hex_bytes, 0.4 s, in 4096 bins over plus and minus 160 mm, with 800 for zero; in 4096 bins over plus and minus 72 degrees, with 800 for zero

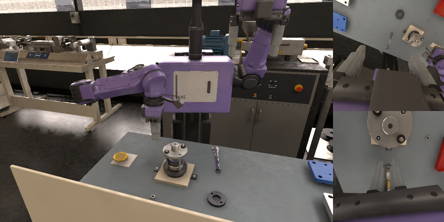R -47 398 669, 0 100 -1, -12 -1 -99, 12. L 218 92 560, 0 100 0, -100 0 7, 94. Base. Camera 557, -1 41 91, 100 2 0

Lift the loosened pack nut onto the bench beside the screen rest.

5D36E6A71804806C17FFA800800800800800800000800800800
